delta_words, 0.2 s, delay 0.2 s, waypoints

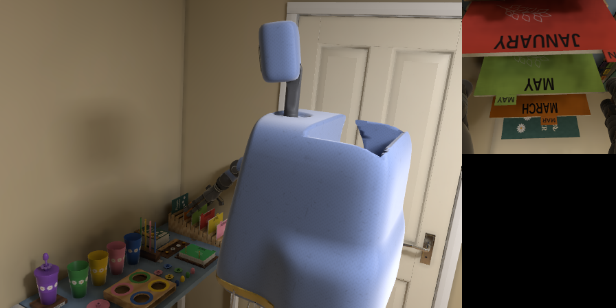R -131 884 2100, -56 77 31, -55 -7 -83, 152, tips 0 -95 175, 15 94 177, -15 94 176. Base. Camera 1034, 2 26 97, 100 -6 0

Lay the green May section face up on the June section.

R left 3 down 13 away 2 tipaway 0 close 1t500501500i500501499m500500500 B500500500
